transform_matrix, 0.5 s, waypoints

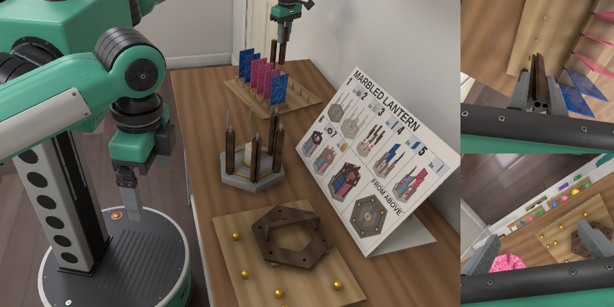R 400 -416 323, 0 0 -100, 0 100 0, 110. L 547 560 185, 0 0 -100, -67 -74 0, 22. Base. Camera 599 -825 740, -14 77 -63, 98 18 1
right matrix: -1.000 -0.001 -0.002 0.400 -0.001 1.000 0.000 -0.416 0.002 0.000 -1.000 0.323; gripper: 0.110
left matrix: 0.742 -0.670 -0.003 0.547 -0.670 -0.742 0.001 0.560 -0.002 0.001 -1.000 0.185; gripper: 0.022
base: 0.000 0.000 0.000

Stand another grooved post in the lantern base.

right matrix: -1.000 -0.001 -0.001 0.400 -0.001 1.000 0.001 -0.417 0.001 0.001 -1.000 0.323
left matrix: 0.727 -0.687 -0.002 0.559 -0.687 -0.727 0.003 0.392 -0.004 -0.001 -1.000 0.282; gripper: 0.000
base: 0.000 0.000 0.001
